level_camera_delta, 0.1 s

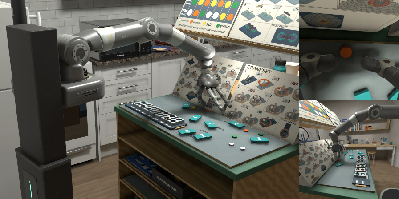R 309 659 1853, 8 99 -11, 60 -14 -79, 35, tips 0 -30 158, 30 125 157, 0 28 161, -30 122 159. Base. Camera 702, 0 32 95, 100 0 0

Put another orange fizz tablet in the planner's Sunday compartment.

R500504500500500500497t500503500i500500500m500497500r500503497 B500500500
